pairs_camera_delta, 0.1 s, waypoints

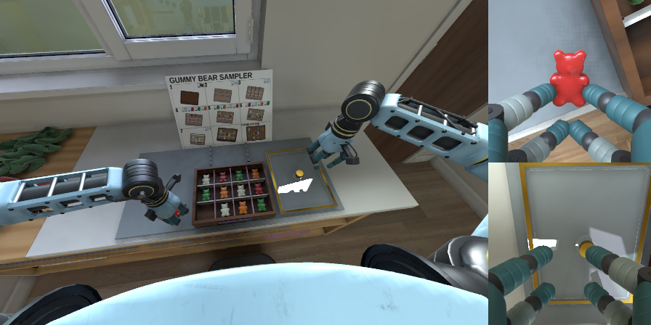R 252 -5 529, 0 56 83, -99 10 -7, 26, tips 19 -22 132, 19 21 131, -19 21 131, -19 -21 131. L -227 173 524, -3 62 79, 94 27 -18, 21, tips 18 18 131, 19 -19 131, -19 -7 131, -19 6 131. Base. Camera 593, 0 -56 -83

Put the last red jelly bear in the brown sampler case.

R: position x=+0 y=+0 z=+0 rotation rx=+0.0 ry=-0.1 rz=+0.0 grip=+1 index index_x=+0 index_y=+0 index_z=+0 middle middle_x=+0 middle_y=+0 middle_z=+0 ring ring_x=+0 ring_y=-1 ring_z=+0 | L: position x=+94 y=-22 z=-20 rotation rx=-23.5 ry=-18.7 rz=-19.8 grip=-14 thumb thumb_x=+0 thumb_y=-3 thumb_z=-1 index index_x=+0 index_y=+3 index_z=-1 middle middle_x=+0 middle_y=+4 middle_z=-1 ring ring_x=+0 ring_y=-4 ring_z=-1 | base forward=+0 left=+0 turn_left=+0.0
